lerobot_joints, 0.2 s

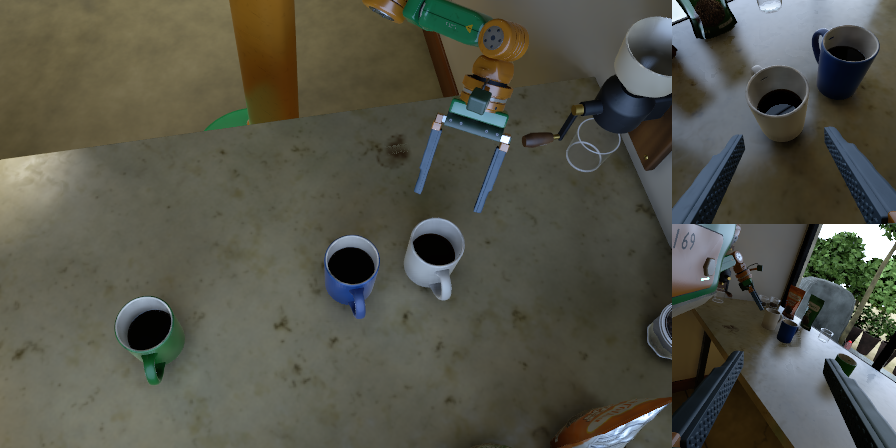R joints 3 42 16 112 -52 91 -76, 280 -109 248, -1 99 -13, 97 5 26, 80. L joints -35 35 91 79 -105 86 -55, 164 561 109, 68 18 -71, 26 -97 0, 80. Torso joints 754. Camera 636 649 942, -36 -22 -91, -56 83 3
{"right_j1.pos": 2.8, "right_j2.pos": 41.6, "right_j3.pos": 15.8, "right_j4.pos": 111.7, "right_j5.pos": -52.4, "right_j6.pos": 91.2, "right_j7.pos": -75.6, "right_grip.pos": 100, "left_j1.pos": -34.6, "left_j2.pos": 35.4, "left_j3.pos": 91.2, "left_j4.pos": 79.2, "left_j5.pos": -104.9, "left_j6.pos": 86.5, "left_j7.pos": -55.5, "left_grip.pos": 100, "t1.pos": 753.9}

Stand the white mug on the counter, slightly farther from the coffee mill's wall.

{"right_j1.pos": 2.8, "right_j2.pos": 41.6, "right_j3.pos": 15.8, "right_j4.pos": 111.7, "right_j5.pos": -52.4, "right_j6.pos": 91.2, "right_j7.pos": -75.6, "right_grip.pos": 100, "left_j1.pos": -29.7, "left_j2.pos": 38.3, "left_j3.pos": 83.7, "left_j4.pos": 72.9, "left_j5.pos": -107.4, "left_j6.pos": 80.5, "left_j7.pos": -57.0, "left_grip.pos": 100, "t1.pos": 753.9}
